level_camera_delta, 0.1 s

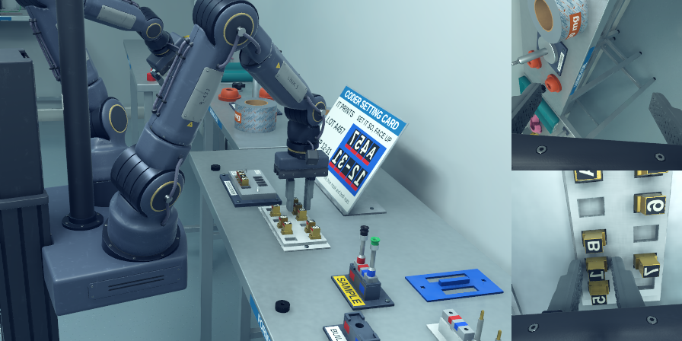R 119 568 1287, 0 100 1, -97 0 -24, 29. L -197 394 1793, 34 71 62, -62 66 -42, 110. Base. Camera 602, 1 36 93, 100 -4 0

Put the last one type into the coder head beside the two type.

R500501501500500500479 L500500500
